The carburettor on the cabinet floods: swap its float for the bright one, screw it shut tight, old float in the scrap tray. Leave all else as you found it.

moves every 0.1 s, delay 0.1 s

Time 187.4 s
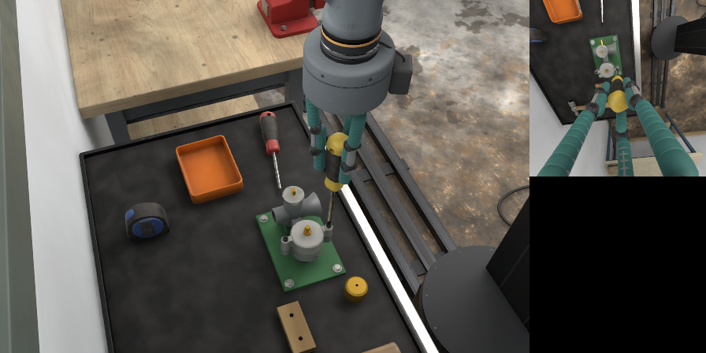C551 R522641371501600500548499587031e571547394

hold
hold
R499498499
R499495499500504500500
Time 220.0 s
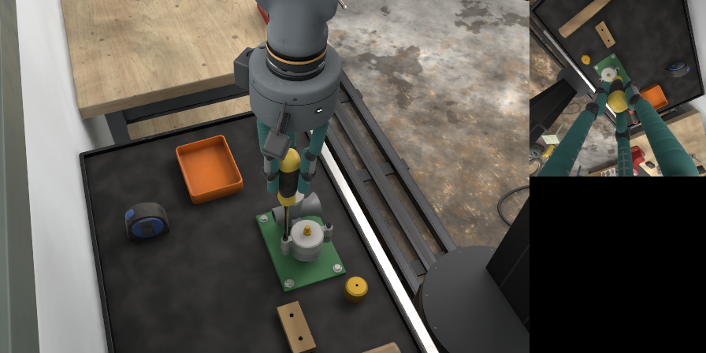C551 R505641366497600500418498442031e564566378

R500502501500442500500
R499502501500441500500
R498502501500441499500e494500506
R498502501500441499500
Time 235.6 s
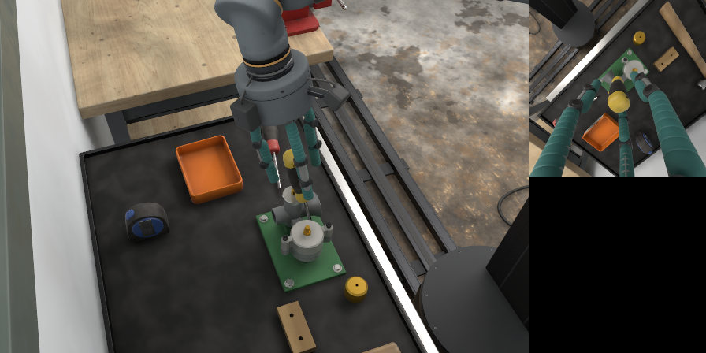C551 R510662384520597486528481406067e552577395

R506502486503501506500
R509502478505500511500
R509504476508500514500
R509513475509500516500
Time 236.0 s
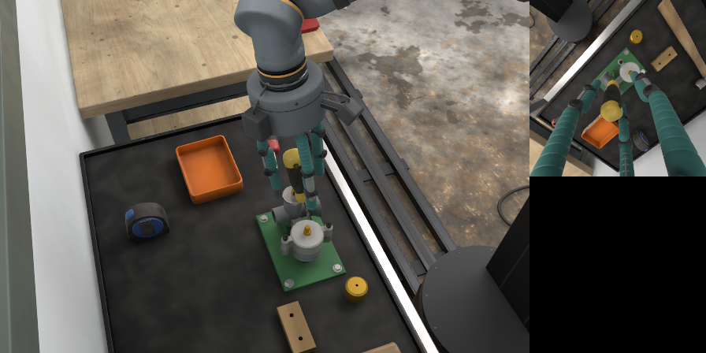C551 R511663379511599490529487405067e560573388

R506522478509500517500
R503527485506500511500e524510477
R500529493
R496527500501500501500
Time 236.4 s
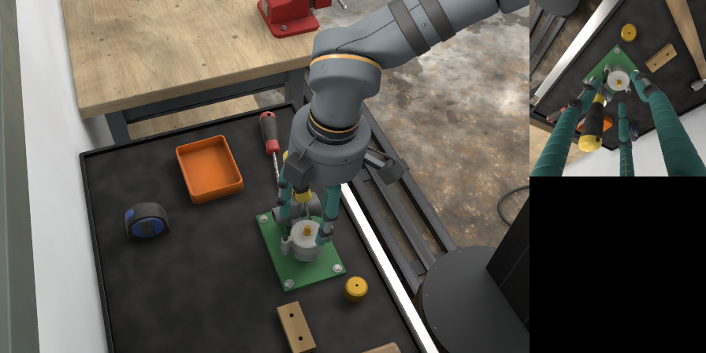C551 R514673369490599502529505404067e573574374

R496522501
R499515500
R500509499
R500504499
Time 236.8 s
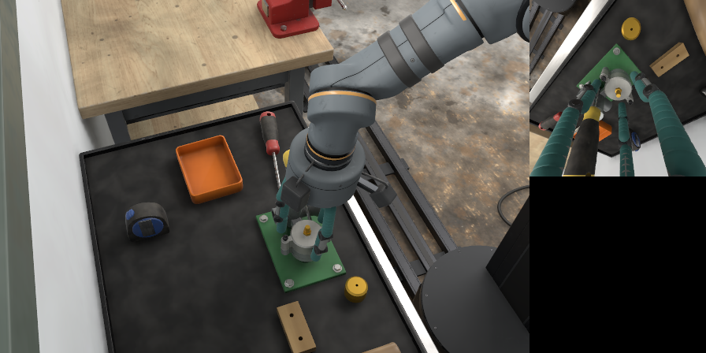C551 R513682369490599502529505405067e571579374

hold
hold
hold
R501500500500500500480
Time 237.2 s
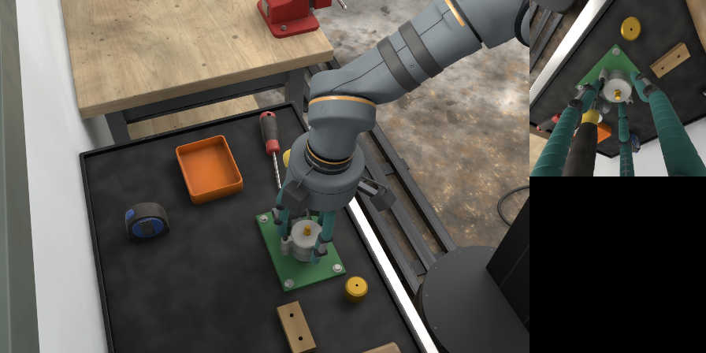C551 R513682369490599502529505405067e571579374

hold
R500500500
hold
hold
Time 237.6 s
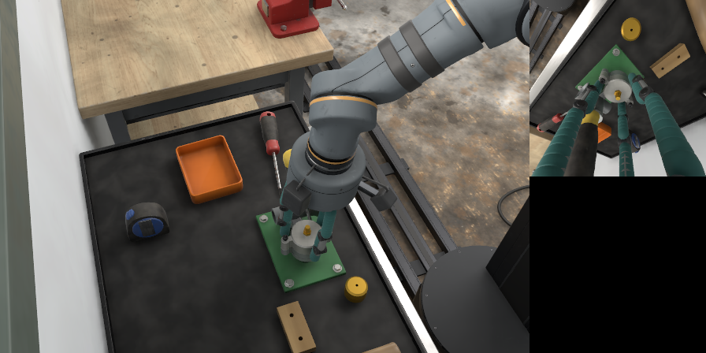C551 R513682369489599502529505405054e571579374

hold
R500500500500500500492
hold
hold
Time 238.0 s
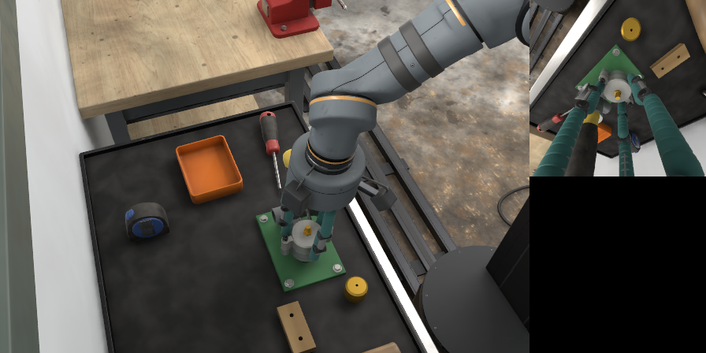C551 R513682369490599502529505405053e571579374

hold
hold
R500495500
R500489500
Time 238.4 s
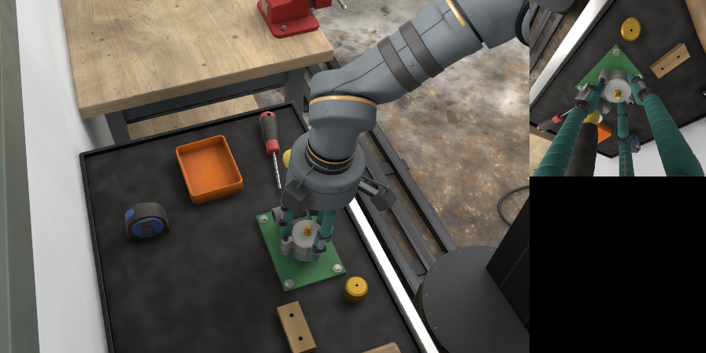C551 R513682369490599502529505405053e571578374

R500483500
R500479500
R499475500500499500500
R497476497500498500500
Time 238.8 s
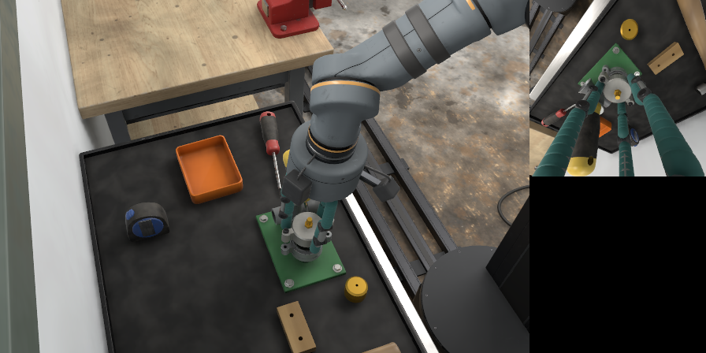C551 R513674369489599502530505405053e573573374

R487486488500494500500
R475499479500488499500
R466512476500483499500
R462520479499480500500
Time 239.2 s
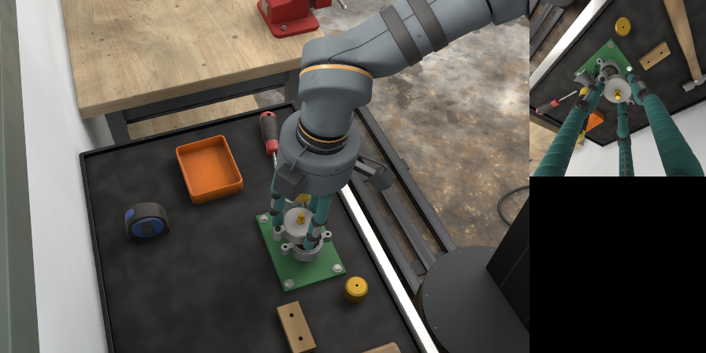C551 R508669364490599502539505408053e569574373

R462525488498478501500
R465528497498479502500
R476530507498483502500
R487531512498488501500
